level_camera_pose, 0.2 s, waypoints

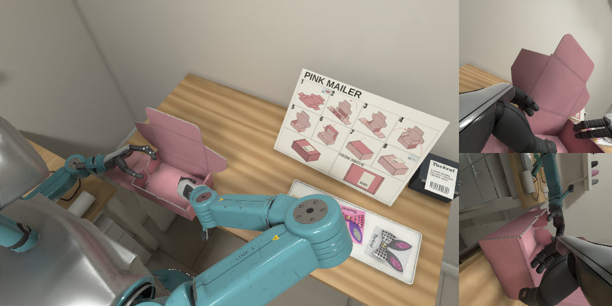R -140 797 394, 23 83 52, -90 -3 44, 40, tips 15 20 124, 21 74 125, 4 74 125. L -320 787 477, 87 21 -44, -47 15 -87, 59, tips 17 -10 125, 21 -84 126, 5 -84 125. Base. Camera 873, -5 83 55, 100 6 0
R465699349523583552410497544040t500500500i500500500m500500500 L420697369587521456453515413059t500500500i500500500m500500500 B500500500

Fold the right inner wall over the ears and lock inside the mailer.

R463689347516594531416496553073t500483500i500517500m500516500 L420697369587520456453515413061t498502500m499499500
